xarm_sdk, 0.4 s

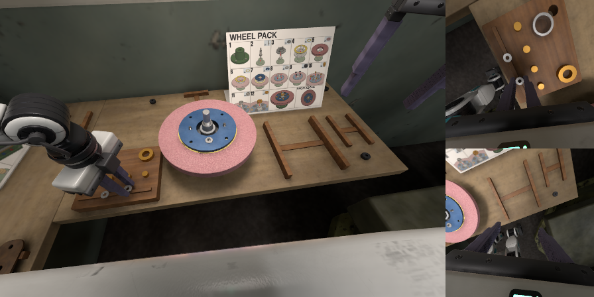R 370 -320 302, 0 0 -100, -45 -89 0, 96. L 340 246 58, 1 1 -100, 98 -21 1, 20. Base. Head -5 54. Camera 143 -7 481, 58 -6 -81, -9 -100 0
right.set_servo_cartesian([369.8, -319.8, 301.5, 180.0, -0.1, -26.5])
right.set_gripper_position(639)
left.set_servo_cartesian([340.4, 245.9, 57.7, 179.7, -0.5, 78.0])
left.set_gripper_position(135)
base.move(0.0, 0.0, 0.0)
head.move(-5.4, 54.0)

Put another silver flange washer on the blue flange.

right.set_servo_cartesian([369.7, -320.0, 301.5, 180.0, -0.1, -26.5])
left.set_servo_cartesian([368.0, 208.7, 117.2, 180.0, -0.5, 78.9])
left.set_gripper_position(0)
head.move(-5.5, 54.1)
